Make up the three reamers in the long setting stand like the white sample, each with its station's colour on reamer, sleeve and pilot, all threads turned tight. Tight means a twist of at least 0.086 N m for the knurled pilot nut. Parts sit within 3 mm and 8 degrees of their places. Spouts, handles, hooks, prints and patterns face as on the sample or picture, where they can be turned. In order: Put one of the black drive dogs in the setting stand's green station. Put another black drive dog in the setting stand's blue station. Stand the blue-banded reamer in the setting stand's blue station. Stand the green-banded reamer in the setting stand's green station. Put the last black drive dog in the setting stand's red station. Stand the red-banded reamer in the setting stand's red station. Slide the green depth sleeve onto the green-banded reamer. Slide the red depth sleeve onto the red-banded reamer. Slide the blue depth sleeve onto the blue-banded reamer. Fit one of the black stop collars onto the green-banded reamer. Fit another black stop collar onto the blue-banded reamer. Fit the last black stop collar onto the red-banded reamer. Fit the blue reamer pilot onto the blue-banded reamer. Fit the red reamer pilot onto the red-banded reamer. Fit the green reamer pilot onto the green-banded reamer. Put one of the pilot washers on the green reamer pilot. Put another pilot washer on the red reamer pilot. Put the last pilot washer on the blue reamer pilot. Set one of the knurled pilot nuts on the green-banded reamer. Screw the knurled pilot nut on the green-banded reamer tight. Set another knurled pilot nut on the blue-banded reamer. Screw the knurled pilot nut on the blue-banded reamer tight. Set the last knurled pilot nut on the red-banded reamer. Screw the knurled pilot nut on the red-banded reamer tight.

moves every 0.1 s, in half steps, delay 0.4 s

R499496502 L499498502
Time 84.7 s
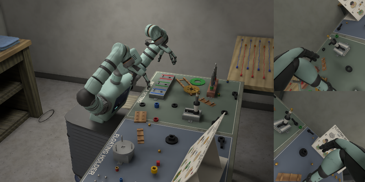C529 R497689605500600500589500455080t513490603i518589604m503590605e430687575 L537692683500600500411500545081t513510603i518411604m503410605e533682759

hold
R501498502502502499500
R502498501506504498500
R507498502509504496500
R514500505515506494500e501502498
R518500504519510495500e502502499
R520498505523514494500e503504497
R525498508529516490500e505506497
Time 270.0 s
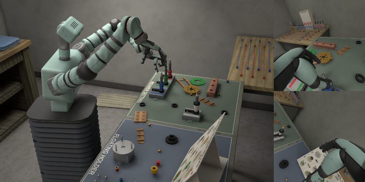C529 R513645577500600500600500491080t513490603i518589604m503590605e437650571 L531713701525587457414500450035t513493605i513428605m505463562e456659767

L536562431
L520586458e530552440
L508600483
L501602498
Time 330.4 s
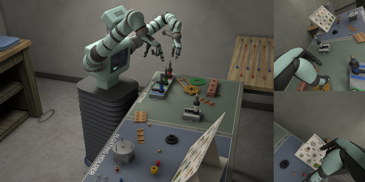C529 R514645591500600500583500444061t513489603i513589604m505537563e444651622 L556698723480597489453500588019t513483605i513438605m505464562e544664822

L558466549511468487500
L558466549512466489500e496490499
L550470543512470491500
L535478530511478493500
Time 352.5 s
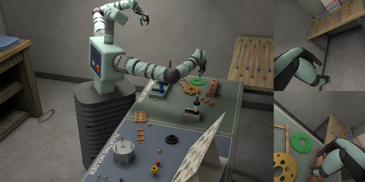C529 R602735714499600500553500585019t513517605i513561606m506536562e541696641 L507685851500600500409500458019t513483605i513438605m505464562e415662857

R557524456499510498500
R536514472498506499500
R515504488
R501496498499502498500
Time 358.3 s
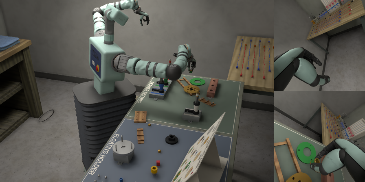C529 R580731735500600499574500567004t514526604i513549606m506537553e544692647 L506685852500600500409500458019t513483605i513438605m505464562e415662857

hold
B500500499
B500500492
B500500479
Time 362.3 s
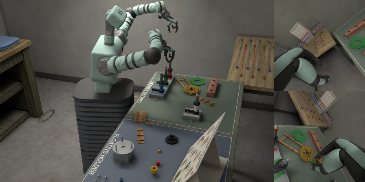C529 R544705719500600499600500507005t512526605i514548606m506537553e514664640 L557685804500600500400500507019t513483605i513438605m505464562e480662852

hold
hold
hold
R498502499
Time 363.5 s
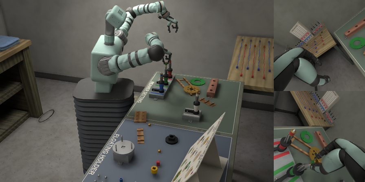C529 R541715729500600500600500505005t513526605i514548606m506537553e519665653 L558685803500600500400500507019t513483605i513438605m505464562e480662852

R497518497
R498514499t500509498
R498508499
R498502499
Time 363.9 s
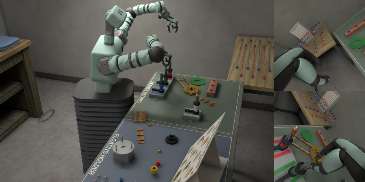C529 R541719729500600500600500505005t515526604i514548606m506537553e520668653 L557685804500600500400500507019t513483605i513438605m505464562e480662852

hold
R498498499
hold
hold
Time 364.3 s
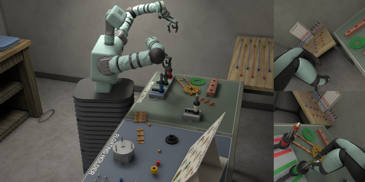C529 R541722729500600500600500505005t515526605i514548606m506537553e520669653 L557685804500600500400500507019t513483605i513438605m505464562e480662852

hold
R497498497
hold
R497500497
hold
Rt499509498
hold
Rt499505499i500495499
Rt501500500i500499500
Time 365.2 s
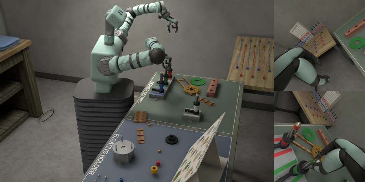C529 R540722729500600500600500505005t515526605i514548606m506537553e520669653 L557685804500600500400500507019t513483605i513438605m505464562e480662852

Rt501499500i500501500
Rt501498500i500501500
Rt500498500i500502500
Rt500497500i500503500
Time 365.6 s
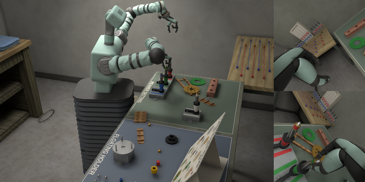C529 R540722729500600500600500505005t514525605i513549606m506537553e520669653 L557685804500600500400500507019t513483605i513438605m505464562e480662852

Rt500493499i500510499m500500503
Rt499492499i500511499
Rt499496499m500499507
Rt499499500m499499506
Rm499500505
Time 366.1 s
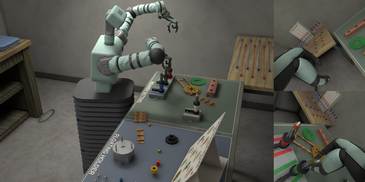C529 R541722729500600500600500505010t514522605i513552606m506537553e520669653 L557685804500600500400500507019t513483605i513438605m505464562e480662852

Rm500500503
R498484499t499500500m500500502
R498464499
R498450499
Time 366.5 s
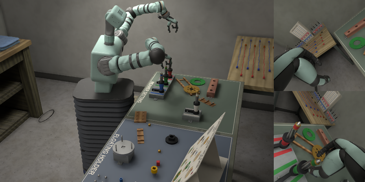C529 R540722729500600500600500505020t514517604i513562605m506536559e520669653 L557685804500600500400500507019t513483605i513438605m505464562e480662852

R497448497
R497460497e493484498
R498478499e500500500
Re502504499
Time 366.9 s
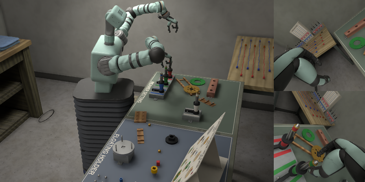C529 R541717729500600500600500505019t513517604i513562605m505536562e519665653 L557685804500600500400500507019t513483605i513438605m505464562e480662852

hold
hold
Rt500499500i499501500
Rt500493501i499508501
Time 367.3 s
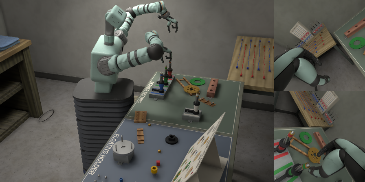C529 R540711729500600500600500505019t513517604i513562605m505536562e518663652 L557685804500600500400500507019t513483605i513438605m505464562e480662852

Rt500484501i499517501
Rt500477500i500523499
Rt501479498i501518498
Rt500486497i501511497
hold
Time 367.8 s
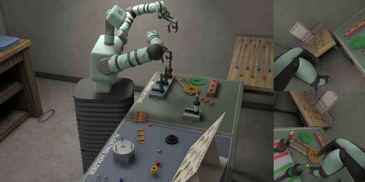C529 R541711729500600500600500505025t513514605i512566606m505536562e518663652 L557685804500600500400500507019t513483605i513438605m505464562e480662852

Rt500497499
Rt500499500
hold
hold
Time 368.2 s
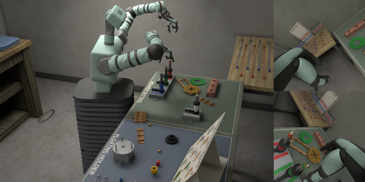C529 R541711729500600500600500505058t513491604i513587605m505536562e518663652 L557685804500600500400500507019t513483605i513438605m505464562e480662852

R509498487500496500500t500504501i500499500
R526498474500492500500t500509500i500494498
R548498456500486500500t500513495i500489491
R565498441500480500500t500514489i500490490
R574496435500476500500t500512487i500491487
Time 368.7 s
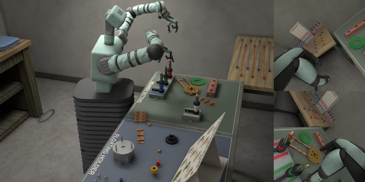C529 R541711728500600500600500506058t513490603i513585605m505536562e518664651 L557685804500600500400500507019t513483605i513438605m505464562e480662852

R575496433502476499500t500511491i500491493
R576498435501476498500t501511495i501490496
R576498435499474498500t501510498i501491499
R576498435499476498500t501505499
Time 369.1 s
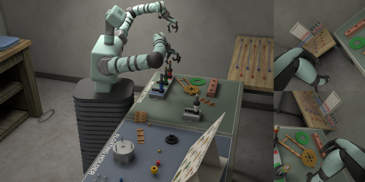C529 R555711717499600500598501520034t513507595i513571596m505536562e517674639 L558685803500600500400500507019t513483605i513438605m505464562e480662852

R576498435499476498500t500502500i500495500
R578498434499476498500
R578498434499476498500
R576504435499474498500t500503500
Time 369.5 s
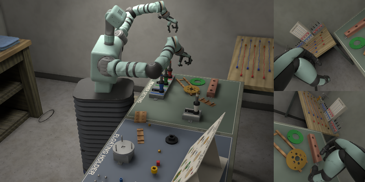C529 R571711705499600500593501536019t514517591i514561592m505536562e515682632 L557685803500600500400500507019t513483605i513438605m505464562e480662853

R574516437499476498500t500500499i500498499
R562542446499480498500t500504499i501495498m500500498
R547570459498484499500t500501500i500500499m500501500
R527588476498490499500t500502499i500498499m500500499
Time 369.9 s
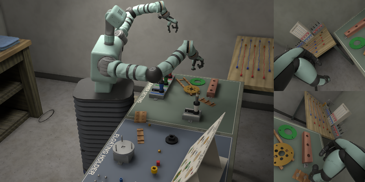C529 R591712688499600501584500554016t514519591i514558592m505536562e516689633 L557685803500600500400500507019t513483605i513438605m505464562e480662853

R508596492t500500501i499503501m500500501
R499596498
R496590501t500500501
R496570501i500501500
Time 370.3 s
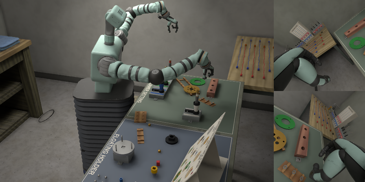C529 R602726679499600500577501564012t514521590i515556591m505537562e518697638 L558685803500600500400500507019t513483605i513438605m505464562e480662853

R496544501
R496520499
hold
hold
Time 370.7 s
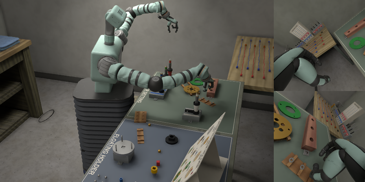C529 R602746679499600500577501564013t514521591i514558592m505536562e517708639 L557685803500600500400500507019t513483605i513438605m505464562e480662853

hold
hold
hold
R498494501
hold
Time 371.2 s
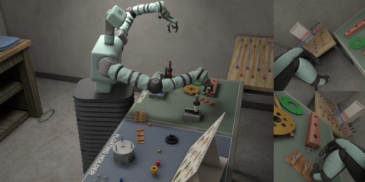C529 R602748679500600500577501564013t514521591i514558591m505536562e517709639 L557685803500600500400500507019t513483605i513438605m505464562e480662853

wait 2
R496512499
R495530497
R495536497
R495534497
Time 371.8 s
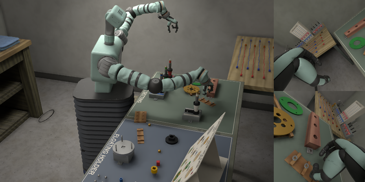C529 R602748679500600500577501564013t514521591i514558591m505536562e517709639 L557685803500600500400500507019t513483605i513438605m505464562e480662853

R496530499
R496524499
R496516499
R498510499
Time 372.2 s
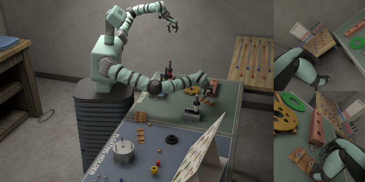C529 R602755679500600500577501564013t514521591i514558591m505536562e516712639 L557685803500600500400500507019t513483605i513438605m505464562e480662853

R498504499
hold
hold
Rt501503499i500497500
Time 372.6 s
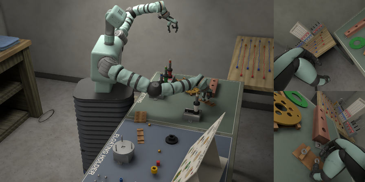C529 R602760679500600500577501564013t514521591i514558591m505536562e516715640 L557685803500600500400500507019t513483605i513438605m505464562e480662853

Rt501505499i501495500
hold
Rt500503500i500495500
Ri500495500
Rt500501500i500495500
Rt500502500i501495500
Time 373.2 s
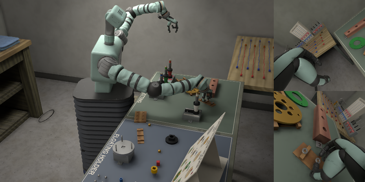C529 R602761679500600500577501564010t514523590i514556591m505536562e516715640 L557685803500600500400500507019t513483605i513438605m505464562e480662853

Rt500502500i500495500
Rt500499500i500499500
Rm500500499
Ri500500499
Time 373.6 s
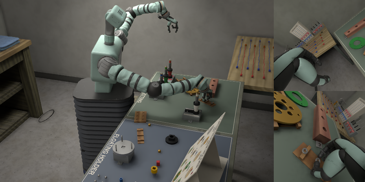C529 R602761679500600500577501564004t514527590i515549592m505536562e516715640 L557685803500600500400500507019t513483605i513438605m505464562e480662853

Rt500502499i500498499m500500498
hold
hold
hold
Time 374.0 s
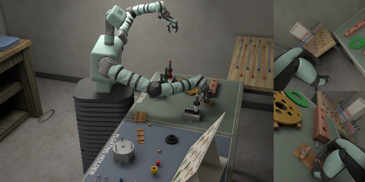C529 R602761679500600500577501564004t514526591i515548592m505536561e516715640 L557685803500600500400500507019t513483605i513438605m505464562e480662853

hold
hold
hold
R498490499
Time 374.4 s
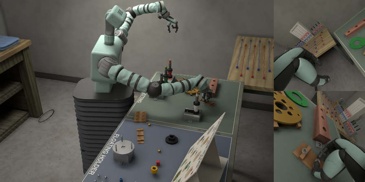C529 R602761679500600500577501564004t514526591i515548592m505536560e516715640 L557685803500600500400500507019t513483605i513438605m505464562e480662853

R498484499
R496474501
R496464501
R498442499
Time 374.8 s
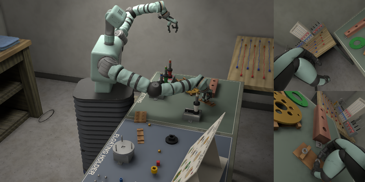C529 R602761679500600500577501564004t514526591i515548592m505536560e516715640 L557685803500600500400500507019t513483605i513438605m505464562e480662853

R498422499
R498414499
R496412499
R498410499
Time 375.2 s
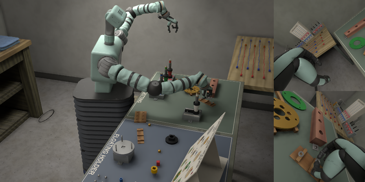C529 R602752679500600500577500564004t514526591i515548592m505536560e516711639 L557685803500600500400500507019t513483605i513438605m505464562e480662853

R498410499
R494410502
R487410507502502499500
R469418523500508500500
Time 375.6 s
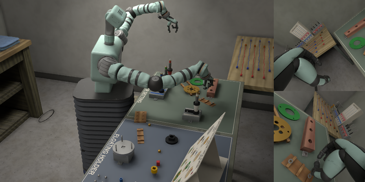C529 R602734679500600500577500564004t514526591i515548592m505536560e518702638 L557685803500600500400500507019t513483605i513438605m505464562e480662853

R446432539500516500500
R429456554500520500500e484470469
R419480561500522500500
R416494566500524500500
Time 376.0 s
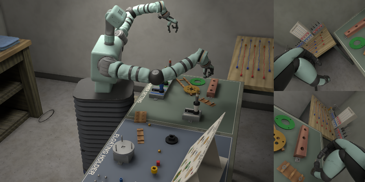C529 R599715682500600500579500562004t514526591i515548592m505536560e518693637 L558685803500600500400500507019t513483605i513438605m505464562e480662853

R416498567502524501500
R416498567502524501500
R416498566501526502500
R416498566501526502500
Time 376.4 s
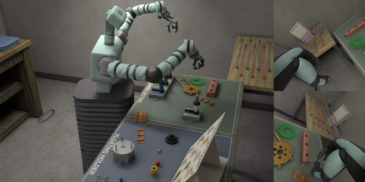C529 R585709693501600499587500550004t514526591i515548592m505536560e515688631 L557685803500600500400500507019t513483605i513438605m505464562e480662853

R416498566501524502500
R416498566501524502500
R416496566502524501500
R421496562502524501500
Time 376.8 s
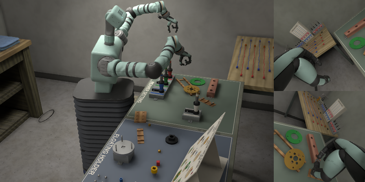C529 R565710709501600500595499530004t514526591i515548592m505536560e515679633 L557685803500600500400500507019t513483605i513438605m505464562e480662852

R429502554501522502500
R450522536500514500500
R474538517500506500500e513514527
R489528505
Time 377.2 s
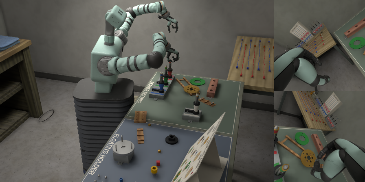C529 R547710723501600500599499512004t514526591i515548592m505536560e517667645 L557685804500600500400500507019t513483605i513438605m505464562e480662852

hold
hold
hold
R500500500500502500500
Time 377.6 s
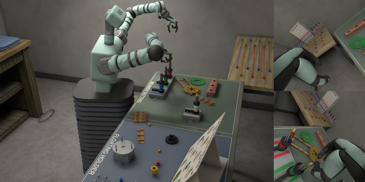C529 R540716729500600500600500505004t514526591i515548592m505536560e519666652 L557685804500600500400500507019t513483605i513438605m505464562e480661852

R502506499
R501510498
R501510498
R501512498
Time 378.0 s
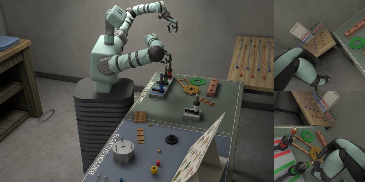C529 R540716729500600500600500505004t514526591i515548592m505536560e519666653 L557685804500600500400500507019t513483605i513438605m505464562e480662852

R499512498
R498510499
R496508499
hold
